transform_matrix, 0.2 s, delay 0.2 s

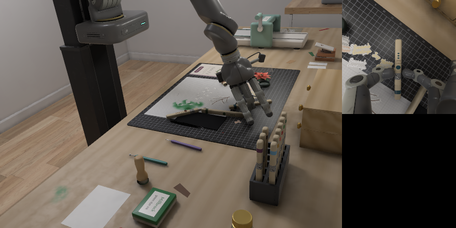R 702 -116 9, 29 12 -95, 54 -84 7, 17, tips 0 -22 158, 30 124 157, 0 18 160, -30 122 160. Camera 985 -1066 522, -47 75 -47, 87 48 -11
matrix: 0.787 0.544 0.291 0.702 0.535 -0.837 0.115 -0.116 0.307 0.065 -0.950 0.009; gripper: 0.017; thumb: 0.000 -0.022 0.158; index: 0.030 0.124 0.157; middle: 0.000 0.018 0.160; ring: -0.030 0.122 0.160

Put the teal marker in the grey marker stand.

matrix: 0.787 0.544 0.293 0.702 0.536 -0.837 0.114 -0.117 0.307 0.067 -0.949 0.009; gripper: 0.005; thumb: 0.000 -0.018 0.158; index: 0.030 0.124 0.158; middle: 0.000 0.010 0.160; ring: -0.030 0.125 0.156
